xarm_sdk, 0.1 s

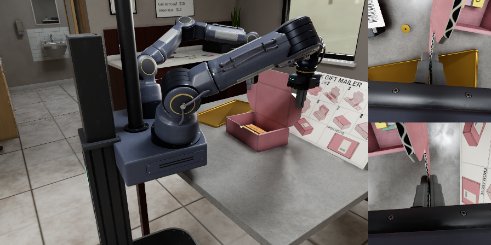R 581 -158 190, -2 5 -100, 100 -8 -2, 2. L 584 158 191, -2 -5 -100, -100 -7 2, 2. Base. Camera -245 -912 545, 38 85 -37, 91 -42 -4
right.set_servo_cartesian([581.0, -158.4, 190.4, -178.7, -2.9, 85.2])
right.set_gripper_position(16)
left.set_servo_cartesian([584.2, 158.5, 190.8, 178.9, -2.7, -86.1])
left.set_gripper_position(16)
base.move(0.0, 0.0, 0.0)

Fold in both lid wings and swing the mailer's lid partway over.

right.set_servo_cartesian([570.8, -155.8, 190.7, -178.7, -2.9, 73.2])
right.set_gripper_position(0)
left.set_servo_cartesian([574.3, 155.7, 191.0, 178.8, -2.7, -74.6])
left.set_gripper_position(0)
base.move(0.2, 0.0, 0.0)
